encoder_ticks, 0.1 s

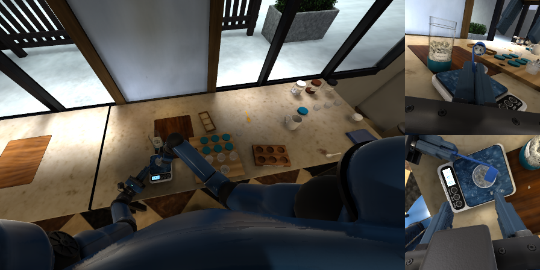R joints -36 15 87 17 -84 -43, 460 139 159, 7 41 -91, 98 -17 0, 66. L joints 43 5 42 98 -89 48, 446 253 90, 75 -66 9, -66 -75 3, 6. Torso joints 770. Base. Head -10 57. Camera 99 -12 922, 53 -10 -84, -18 -98 0
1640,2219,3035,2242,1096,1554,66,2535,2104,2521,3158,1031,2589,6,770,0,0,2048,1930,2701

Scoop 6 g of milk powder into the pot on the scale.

1640,2218,3038,2242,1095,1555,66,2537,2044,2672,3106,1075,2673,0,770,0,0,2048,1930,2700
